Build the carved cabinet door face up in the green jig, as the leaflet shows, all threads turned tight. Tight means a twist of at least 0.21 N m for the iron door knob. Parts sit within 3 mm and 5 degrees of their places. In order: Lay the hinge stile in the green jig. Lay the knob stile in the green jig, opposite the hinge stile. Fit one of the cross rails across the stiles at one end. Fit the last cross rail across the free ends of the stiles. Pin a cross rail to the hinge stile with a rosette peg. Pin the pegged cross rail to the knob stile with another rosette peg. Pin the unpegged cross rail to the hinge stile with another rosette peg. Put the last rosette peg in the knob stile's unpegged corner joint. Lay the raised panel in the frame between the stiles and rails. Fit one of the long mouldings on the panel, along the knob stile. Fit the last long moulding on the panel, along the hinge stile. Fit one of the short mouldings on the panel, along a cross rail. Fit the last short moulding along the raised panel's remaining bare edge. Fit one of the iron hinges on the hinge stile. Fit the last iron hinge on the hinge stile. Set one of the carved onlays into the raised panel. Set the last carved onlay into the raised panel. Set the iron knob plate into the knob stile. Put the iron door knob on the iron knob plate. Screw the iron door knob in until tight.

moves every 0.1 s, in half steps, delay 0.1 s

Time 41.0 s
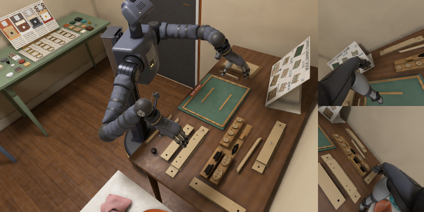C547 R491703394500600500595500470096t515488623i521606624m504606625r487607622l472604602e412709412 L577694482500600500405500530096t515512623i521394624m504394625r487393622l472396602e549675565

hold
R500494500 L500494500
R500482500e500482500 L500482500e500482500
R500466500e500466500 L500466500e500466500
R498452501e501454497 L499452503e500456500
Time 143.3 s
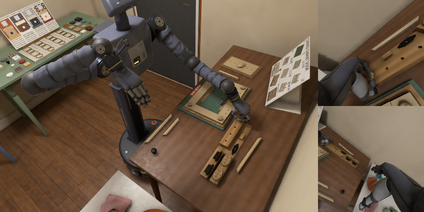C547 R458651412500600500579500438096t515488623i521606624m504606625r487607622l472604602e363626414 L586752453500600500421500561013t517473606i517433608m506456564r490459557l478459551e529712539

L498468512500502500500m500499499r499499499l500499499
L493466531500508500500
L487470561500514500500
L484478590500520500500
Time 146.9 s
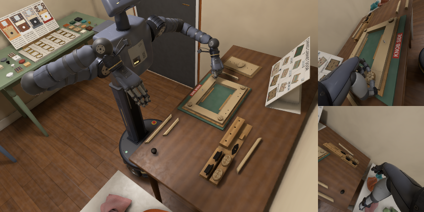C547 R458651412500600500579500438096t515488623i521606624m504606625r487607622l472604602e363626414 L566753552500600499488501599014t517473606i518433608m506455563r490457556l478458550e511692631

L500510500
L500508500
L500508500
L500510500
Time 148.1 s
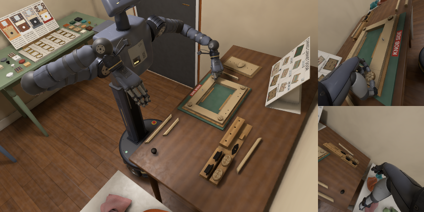C547 R458651412500600500579500438096t515488623i521606624m504606625r487607622l472604602e363626414 L566756552500600499488501599015t517474606i518432608m506455563r490457556l478458550e511694631

Lt500503501
Lt500502500
Li500499500m500501504r500501502l500501501
Lm500502507r500501504l501502505
L500498500i499499500m500501509r501503505l500502504
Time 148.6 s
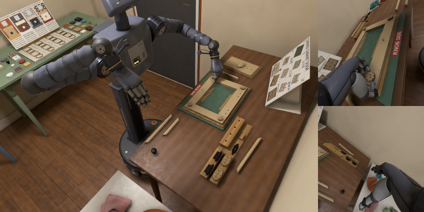C547 R458651412500600500579500438096t515488623i521606624m504606625r487607622l472604602e363626414 L566756552500600499488501599019t517477606i518430608m506456565r490458557l478459551e511694631

Lr500501506l501502506
L500488500m500499504
L500474500m500500502r500499503l501501504
L514462509500494500500t499508502i499492501m500500502r500500502
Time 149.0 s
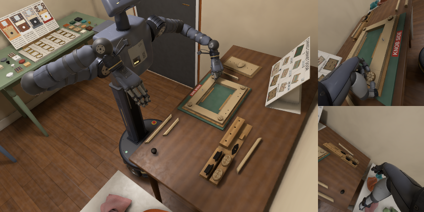C547 R458651412500600500579500438096t515488623i521606624m504606625r487607622l472604602e363626414 L566754552500600499488501599019t517477606i517429608m506456573r490459563l479461558e511693631

L541460527500486500500t498510504i498490504r500500502
L566470543500476500500t498509504
L582486549500472500500r500501501
L588496555500468500500
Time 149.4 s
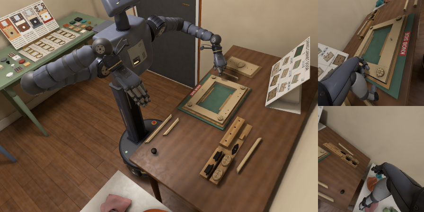C547 R458651412500600500579500438096t515488623i521606624m504606625r487607622l472604602e363626414 L576747558500600499475501597034t515487610i515420611m506457574r490459566l479461559e513690632

L591500557500468500500
L591500557500468500500
L590500555502468499500
L588500555502468499500
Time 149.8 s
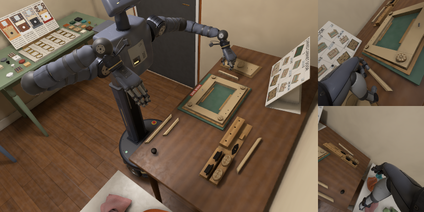C547 R458651412500600500579500438096t515488623i521606624m504606625r487607622l472604602e363626414 L595747570499600499453501588035t515488611i515419612m506457574r490460566l479461559e518690628

L591500557502468499500
L586500554501470497500
L577502547501472497500
L560506537502478499500
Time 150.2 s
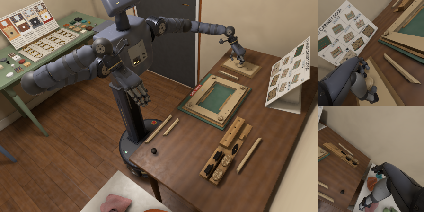C547 R458651412500600500579500438096t515488623i521606624m504606625r487607622l472604602e363626414 L614747582500600499435500576035t515488611i515419612m506457574r490460566l479461559e526691621

L537512522502486499500
L517512510501494497500
hold
L502502499
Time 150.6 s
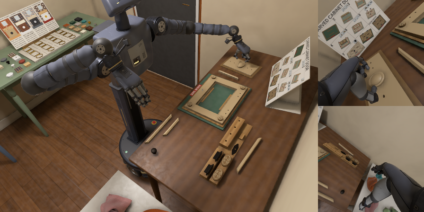C547 R458651412500600500579500438096t515488623i521606624m504606625r487607622l472604602e363626414 L621749586500600499428500569035t515488611i515419612m506457574r490460566l479461559e528692618

hold
hold
L500510500
L500520500
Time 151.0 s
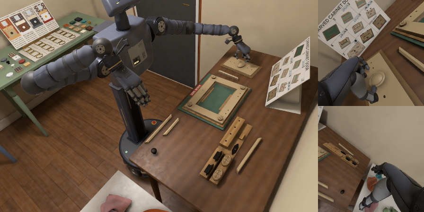C547 R458651412500600500579500438096t515488623i521606624m504606625r487607622l472604602e363626414 L621749586501600500428501570035t515488611i515419612m506457574r490460566l479461559e528693617

L500536500
L503544501
L502540499
L502530499503498501500t501495496i501504496
